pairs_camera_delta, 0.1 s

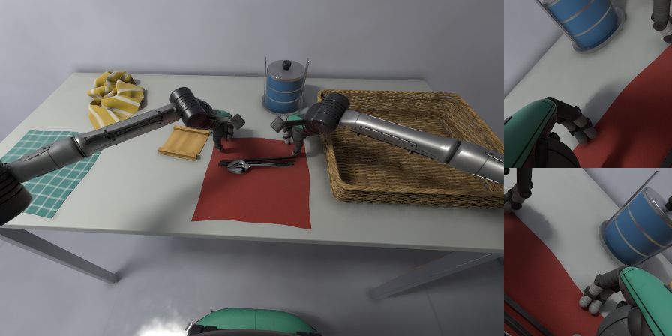R 119 -65 654, 0 62 79, -21 -77 60, 33, tips 15 23 124, 24 71 125, 6 71 125, -10 40 66, -21 39 60. L -84 -78 666, 0 61 79, -31 75 -58, 36, tips 15 -21 124, 23 -72 125, 6 -73 125, -10 -41 66, -21 -39 59. Base. Head 3 46. Camera 490, -1 -62 -79

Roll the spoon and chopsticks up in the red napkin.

R: position x=+0 y=+1 z=+1 grip=-7 thumb thumb_x=+0 thumb_y=+4 thumb_z=+0 index index_x=+0 index_y=-3 index_z=+0 middle middle_x=+0 middle_y=-4 middle_z=+0 ring ring_x=+0 ring_y=+0 ring_z=-1 little little_x=-1 little_y=+0 little_z=+0 | L: position x=+0 y=+2 z=+2 rotation rx=-0.3 ry=-0.1 rz=+0.1 grip=-10 thumb thumb_x=+0 thumb_y=-5 thumb_z=+0 index index_x=+0 index_y=+4 index_z=+0 middle middle_x=+0 middle_y=+5 middle_z=+0 ring ring_x=+0 ring_y=+0 ring_z=+0 little little_x=+0 little_y=+0 little_z=-1
